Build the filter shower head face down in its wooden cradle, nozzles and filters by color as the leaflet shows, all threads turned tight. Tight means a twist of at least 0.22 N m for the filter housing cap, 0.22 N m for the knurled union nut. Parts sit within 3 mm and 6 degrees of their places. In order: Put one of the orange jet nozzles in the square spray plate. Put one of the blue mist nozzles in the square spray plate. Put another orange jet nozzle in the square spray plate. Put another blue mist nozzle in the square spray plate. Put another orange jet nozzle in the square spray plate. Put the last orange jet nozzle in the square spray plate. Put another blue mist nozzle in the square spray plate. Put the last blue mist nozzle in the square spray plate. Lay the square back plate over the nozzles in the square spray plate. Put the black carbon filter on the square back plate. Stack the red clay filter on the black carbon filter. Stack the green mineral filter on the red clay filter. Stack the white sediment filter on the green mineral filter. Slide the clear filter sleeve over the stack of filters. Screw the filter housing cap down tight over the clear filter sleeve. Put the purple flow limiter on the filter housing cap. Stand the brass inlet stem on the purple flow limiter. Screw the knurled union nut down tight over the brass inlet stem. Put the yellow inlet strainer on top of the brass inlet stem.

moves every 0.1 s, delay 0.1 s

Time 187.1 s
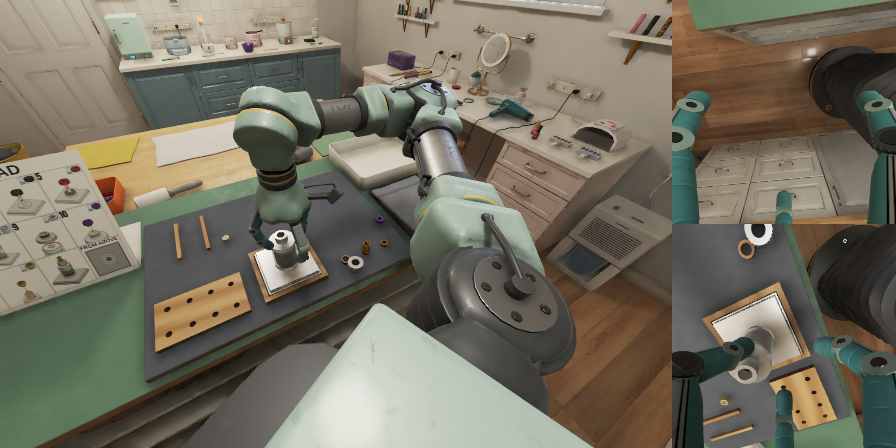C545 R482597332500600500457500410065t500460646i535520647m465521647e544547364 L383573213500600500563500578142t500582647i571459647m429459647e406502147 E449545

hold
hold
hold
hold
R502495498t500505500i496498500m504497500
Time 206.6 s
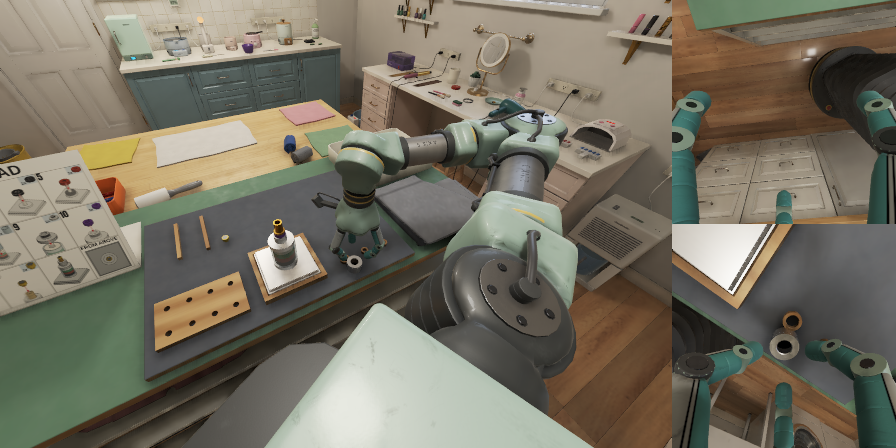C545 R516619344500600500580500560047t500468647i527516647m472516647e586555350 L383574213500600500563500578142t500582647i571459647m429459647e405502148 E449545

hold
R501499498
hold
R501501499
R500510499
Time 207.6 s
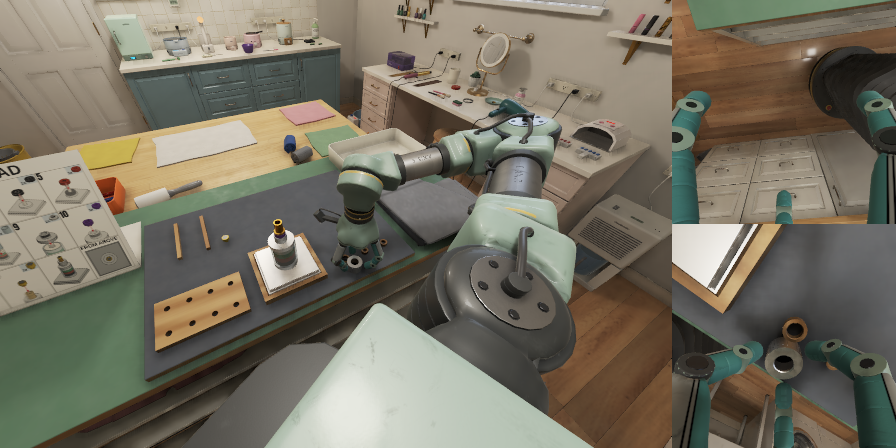C545 R516628343500600500579500562047t500468647i527516647m472516647e585556350 L383574213500600500563500578142t500582647i571459647m429459647e405502148 E449545

hold
hold
R500499500t500505500i496498500m504498500
R499500500t500506500i495498500m505497500
Rt500506500i495498500m505497500
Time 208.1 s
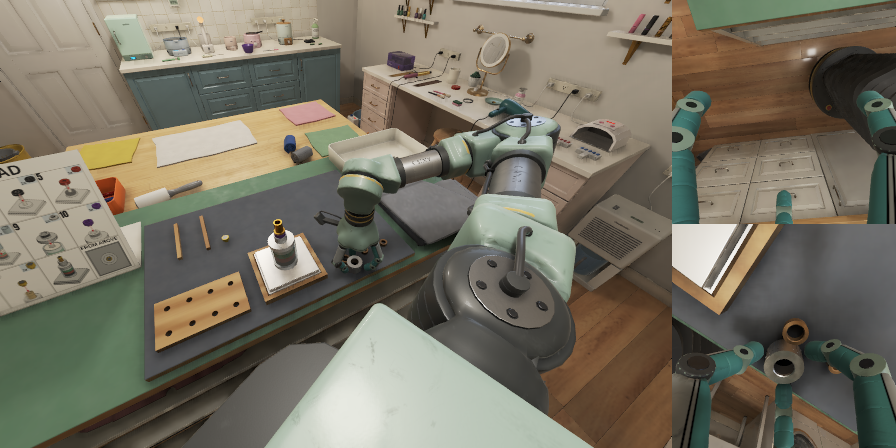C545 R517629344500600500579500562044t500471647i526515647m474515647e585556350 L383574213500600500563500578142t500582647i571459647m429459647e405502148 E449545

Rt500506500i495497500m505497500
Rt500506500i496497500m505497500
Rt500501500i496497500m501500500
Rt500506498i494496498m507496497
Rt500515493i482490491m519489490
R501499498t500524488i473484483m529483482
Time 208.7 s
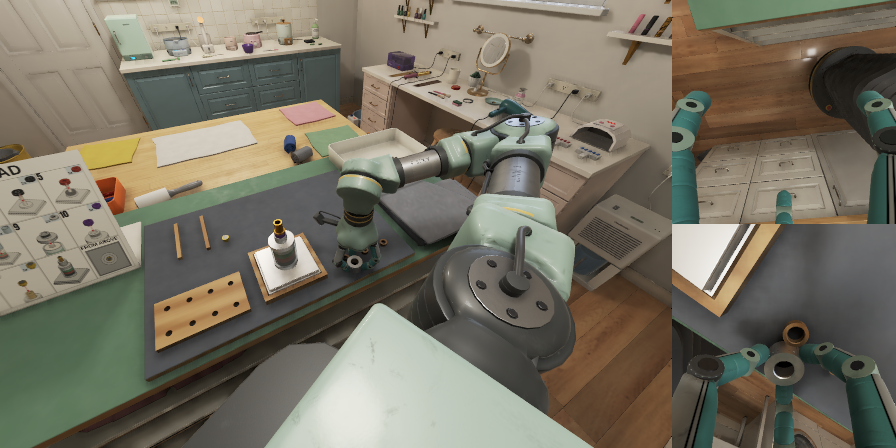C545 R516629344500600500579500562034t500475647i521512647m477513648e585556351 L383574213500600500563500578142t500582647i571459647m429459647e405502148 E449545

R501498497t500526486i470483480m531481480
R501495497
R500490498501499500500
R493480499501493500500
R485470499500485500500
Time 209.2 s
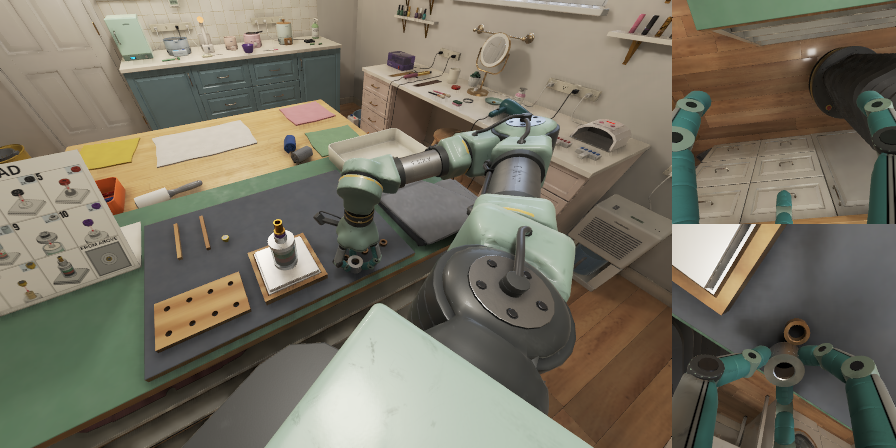C545 R516628343500600500579500562031t500478646i520512646m479513646e585556350 L383574213500600500563500578142t500582647i571459647m429459647e405502148 E449545

R477462499500479500500
R472459499500476500500e471483516 Le499500502
R468459499500475500500
R467460499500474500500
R467461499500474500500
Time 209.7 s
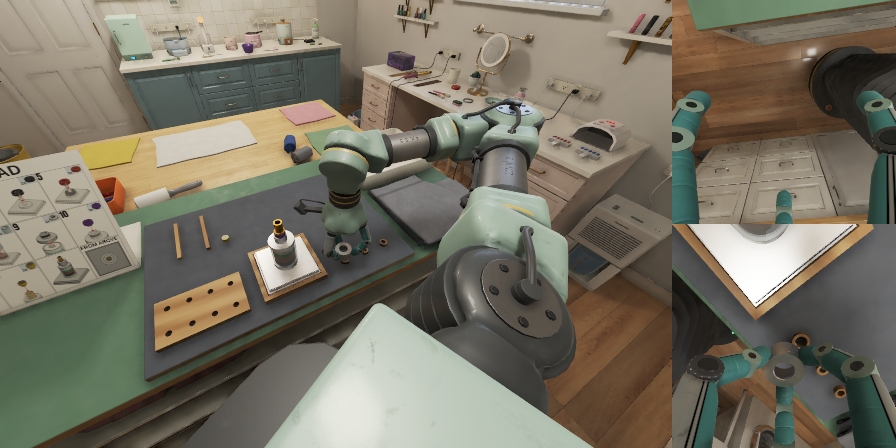C545 R507615343500600500559500580031t500478646i520512646m479513646e577551355 L383574213500600500563500578142t500582647i571459647m429459647e405501148 E449545

R467461499500474500500
R467461500500475500500
R466461500500475500500
R466461499500475500500
R465461499500474500500
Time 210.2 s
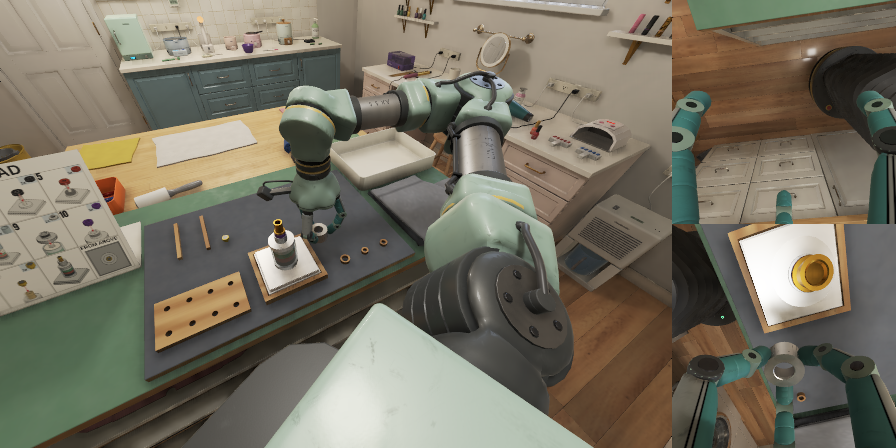C545 R494599343500600500527500596031t500478646i520512646m479513646e562542360 L383574213500600500563500578142t500582647i571459647m429459647e406501147 E449545

R465462499500474500500
R465466499500475500500t500524488m530480480
R467482499500476501500e466480500
R472498499500478501500
R482506500500484501500
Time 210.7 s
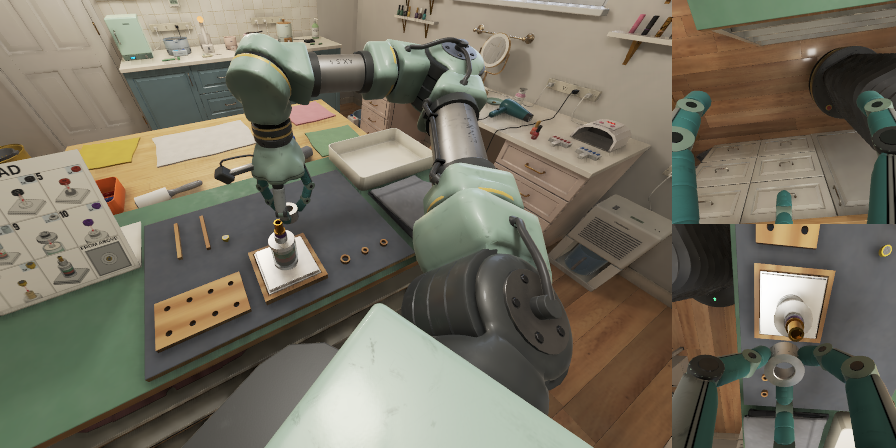C545 R479585343500600500491500600031t500478646i520512646m479513646e547532361 L383574213500600500563500578142t500582647i571459647m429459647e406502147 E449545

R492505500
R498501500
R501500499500500500500
R501499499
hold
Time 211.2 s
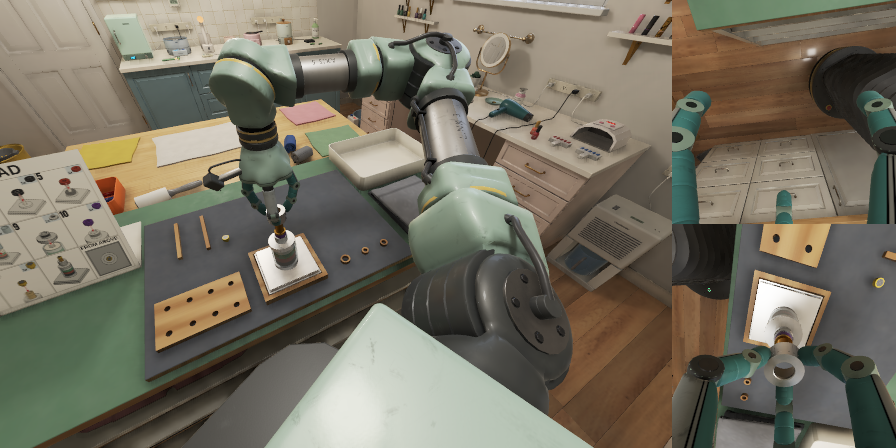C545 R474587343500600500477500597031t500478646i520512646m479513646e543531361 L383574213500600500563500578142t500582647i571459647m429459647e406502147 E449545

R501503499
R501510499
R501516498
R501517499
R501515499
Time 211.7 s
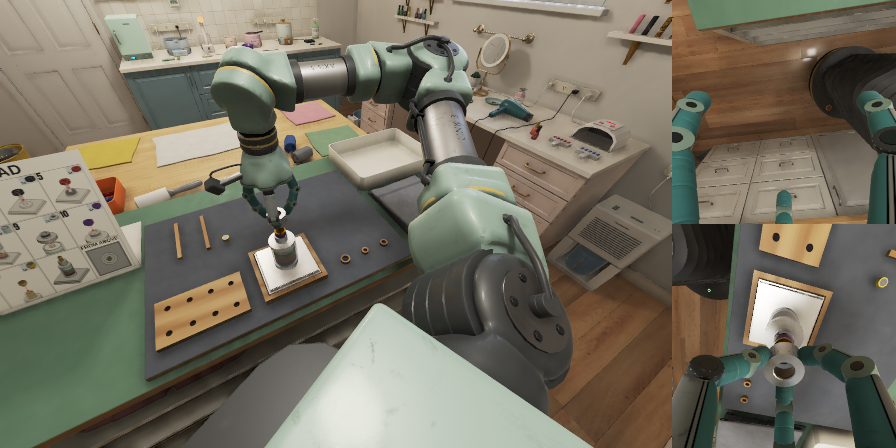C545 R474590343500600500477500597031t500478646i520512646m479513646e543532362 L383574213500600500563500578142t500582647i571459647m429459647e406502147 E449545

R501512499
R501509499i471484481m529479480
hold
hold
hold
